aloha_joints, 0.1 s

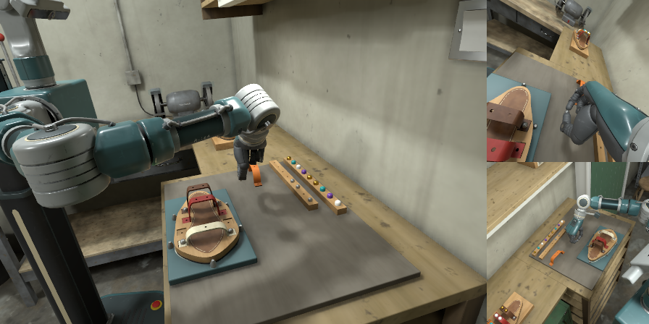R joints 94 47 -92 81 127 -77 -58, 543 -138 83, -12 -1 -99, -3 100 -1, 1, tips 18 34 107, 19 55 108, 7 44 64, -10 42 57, -22 42 52. Torso joints 611. Base. Camera 559 -780 415, -1 91 -41, 100 -2 -8
[1.640, 0.822, -1.598, 1.421, 2.213, -1.352, -1.015, 0.01, 0.018, 0.034, 0.107, 0.019, 0.055, 0.108, 0.007, 0.044, 0.064, -0.010, 0.042, 0.057, -0.022, 0.042, 0.052, 0.611, 0.000, 0.000, 0.000]

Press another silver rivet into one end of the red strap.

[1.659, 0.889, -1.612, 1.402, 2.277, -1.524, -1.180, 0.00, 0.018, 0.039, 0.104, 0.020, 0.049, 0.105, 0.007, 0.045, 0.063, -0.010, 0.042, 0.057, -0.022, 0.042, 0.052, 0.601, 0.000, 0.000, 0.000]
